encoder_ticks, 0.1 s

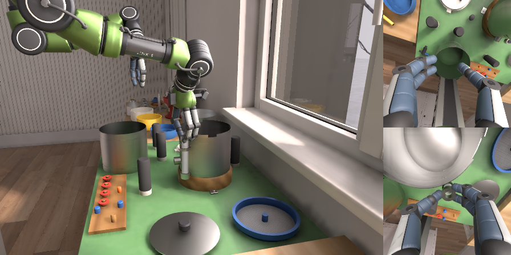R joints -10 27 50 37 -89 69, 580 -72 182, 2 -2 -100, 44 -90 2, 15, tips 0 -16 145, 12 17 146, -12 16 146. L joints 11 -1 109 41 -101 105, 463 220 306, 0 0 -100, 25 -97 0, 40, tips 0 29 145, 12 -28 146, -12 -28 146. Torso joints 816. Base. Camera 450 -850 452, 18 94 -29, 98 -19 -1
1939,2359,2612,2469,1034,2829,15,0,-16,145,12,17,146,-12,16,146,2168,2036,3285,2512,902,3239,40,0,29,145,12,-28,146,-12,-28,146,816,0,0,2048

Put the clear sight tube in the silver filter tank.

1938,2361,2607,2469,1037,2826,1,0,0,138,12,2,140,-12,2,141,2168,2041,3275,2509,914,3246,38,0,27,145,12,-26,146,-12,-26,146,816,0,0,2048
